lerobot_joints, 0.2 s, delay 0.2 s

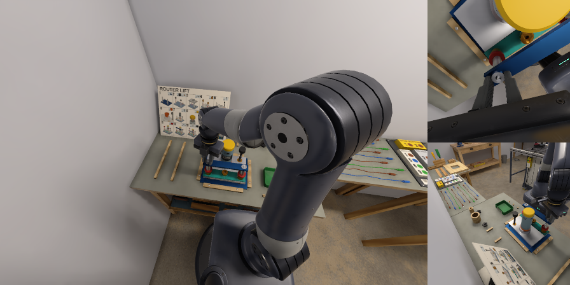R joints -37 23 100 9 63 51, 330 240 164, -16 5 -99, -32 -95 0, 21. Torso joints 528. Base. Head 9 52. Camera 15 166 707, 61 9 -79, 15 -99 0
{"j1.pos": -36.9, "j2.pos": 22.7, "j3.pos": 99.8, "j4.pos": 8.6, "j5.pos": 63.3, "j6.pos": 51.2, "grip.pos": 20, "t1.pos": 528.3, "forward.pos": 0.0, "left.pos": 0.0, "turn_left.pos": 0.0, "pan.pos": 8.6, "tilt.pos": 52.0}

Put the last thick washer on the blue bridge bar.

{"j1.pos": -36.9, "j2.pos": 22.9, "j3.pos": 100.1, "j4.pos": 8.7, "j5.pos": 62.8, "j6.pos": 51.2, "grip.pos": 32, "t1.pos": 528.2, "forward.pos": -0.2, "left.pos": -0.2, "turn_left.pos": 0.0, "pan.pos": 8.5, "tilt.pos": 51.9}
